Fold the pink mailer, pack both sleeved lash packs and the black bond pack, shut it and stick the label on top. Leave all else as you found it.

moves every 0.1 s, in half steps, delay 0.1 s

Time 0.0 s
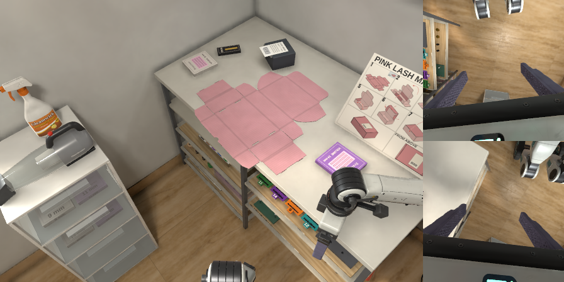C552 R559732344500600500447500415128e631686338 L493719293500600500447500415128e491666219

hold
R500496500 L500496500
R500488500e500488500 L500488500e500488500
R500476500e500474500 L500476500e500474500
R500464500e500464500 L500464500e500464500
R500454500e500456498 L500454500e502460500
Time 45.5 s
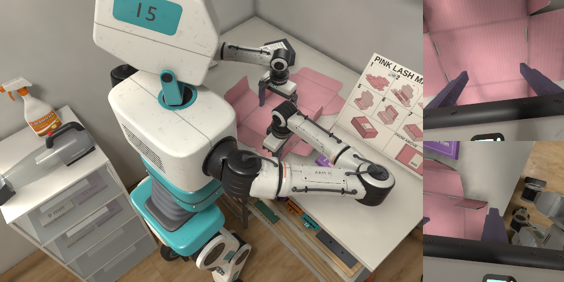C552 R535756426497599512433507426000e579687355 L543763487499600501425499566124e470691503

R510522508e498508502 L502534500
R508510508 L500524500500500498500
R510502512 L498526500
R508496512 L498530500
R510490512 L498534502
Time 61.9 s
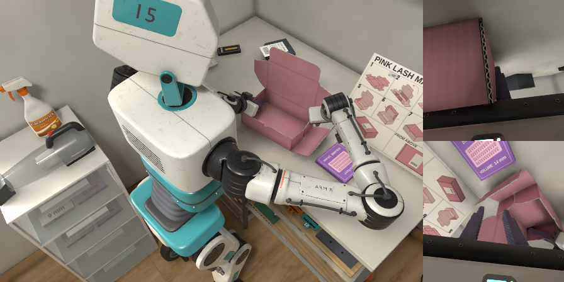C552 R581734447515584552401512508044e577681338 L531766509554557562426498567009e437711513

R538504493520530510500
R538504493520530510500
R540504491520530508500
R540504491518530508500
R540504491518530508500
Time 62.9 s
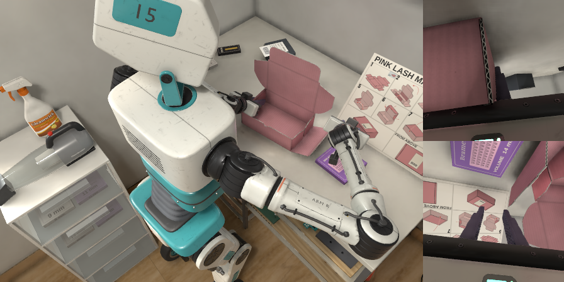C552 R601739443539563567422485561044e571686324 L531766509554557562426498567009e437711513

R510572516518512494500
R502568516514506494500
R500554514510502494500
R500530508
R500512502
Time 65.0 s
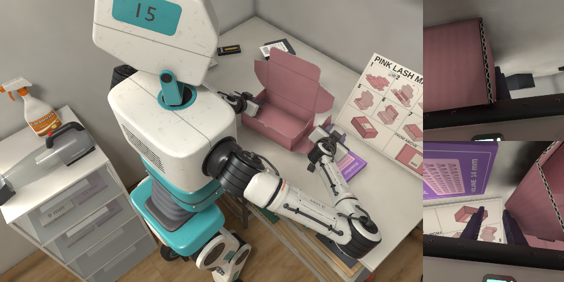C552 R594755454544549575431465563044e569703331 L531766509554557562426498567009e437710513

R470496528524498528500
R468498530522498528500
R461498537518498522500
R453496543512500514500
R453500541506500508500e498526532
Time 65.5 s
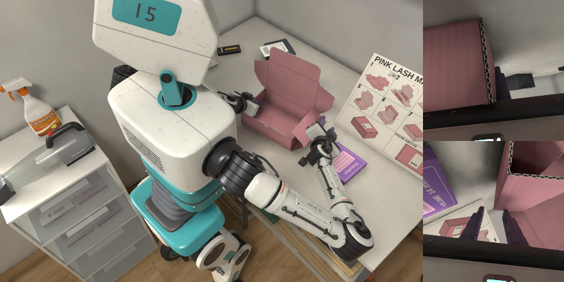C552 R585752462532541585442438552045e566708331 L531766509554557562426498567009e437710513

R461498537e503518534
R466498533496498498500e500518532
R472500526492498494505e503514534
R478502520486500484500e507506538
R484506514480500476510
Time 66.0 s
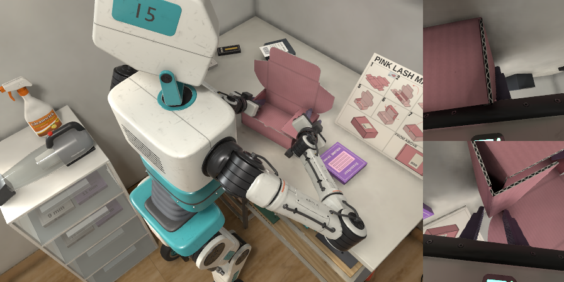C552 R576751471533542584441440554045e566714339 L531766509554557562426498567009e438711513

R488506512476500474500
R490506510474500472500
R492510510474500472500
R496514506476500472489
R500522502476500472500
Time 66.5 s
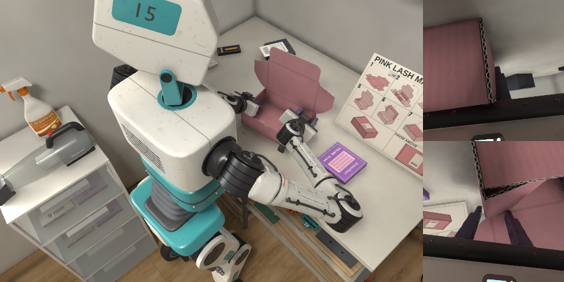C552 R572753474545550574429470564055e567716352 L531766509554557562426498567009e438710513

R502530500476500474483e499506544
R504534500478500476500
R498538502480498482490
R500540500486500488489
R498544500492498496490
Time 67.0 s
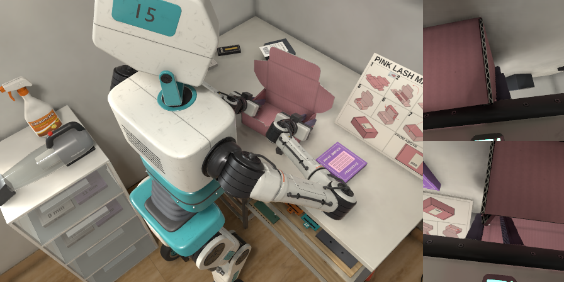C552 R574759473558552563426501567030e567718362 L531766509554557562425498567009e438711513

R504536494494500498490
R512536488496502500490
R510526490498504500490
R508520492496504500481
hold
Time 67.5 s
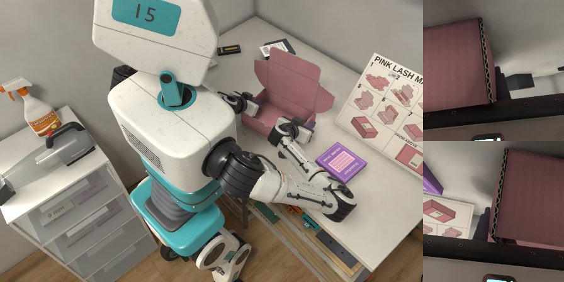C552 R575762471558552563425503566013e566718361 L531766509554557562426498567009e438711513

R502516498498504498500
R502526496
R504538496
R506550494e490514508
R506560492
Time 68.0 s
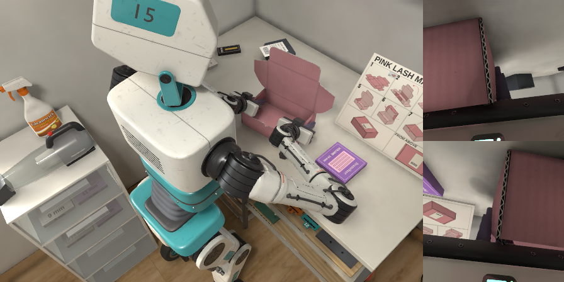C552 R576763471557552564425502566009e566718360 L531766509554557562426498567009e438711513

R506562492
R506560492494504496506
hold
hold
hold
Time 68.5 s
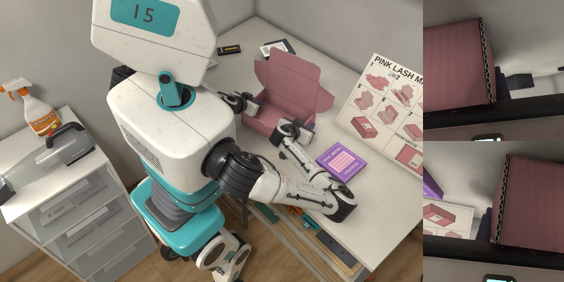C552 R575765471555556562424502565010e567718360 L531766509554557562426498567009e438711513

hold
hold
R510526496 L500508506
R510512496504504490525 L500504506512498498526
R510508496
L500502506
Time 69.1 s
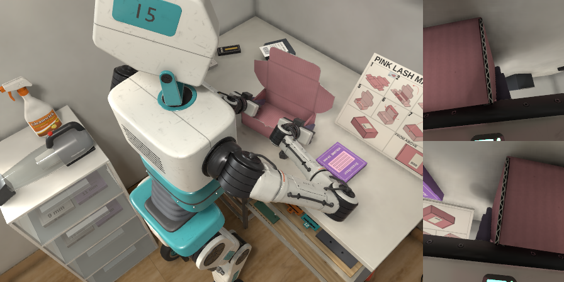C552 R575765470555557561424503565010e567717361 L531766509554557562426498567009e438711513

hold
hold
hold
R504512500 L502510502
R500510502 L504508502504500496500
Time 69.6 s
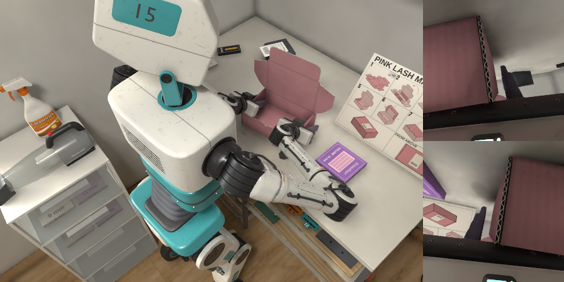C552 R576765470557555561425505566035e567718361 L531765509554555564425495566035e438711513

R498504504504502498500 L508504502502502498500
R496488504498502504500 L506488504496500502500e506484506
R496466502492502512500 L502466502488498508500
R498442496484502518500 L496446498480498514500
R496430490478500524500e530442526 L492436494474498518500
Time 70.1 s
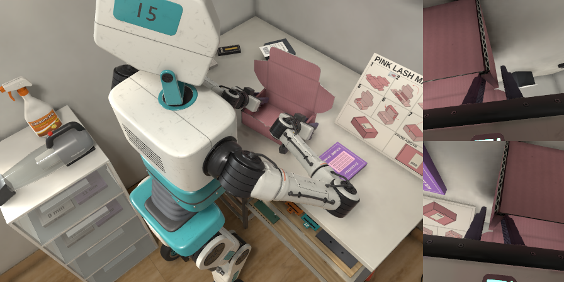C552 R575760470554563557426503567035e568716363 L532760509551562559426496567035e439707514

R496428484474498526500 L486432494472498520500
R500432474472494524500 L476434494472500520500
R503442456472486520500 L454440497474504518500e470448522
R507454438474478516500 L430448501478506518500
R513470424478472510500 L412466507484506514500
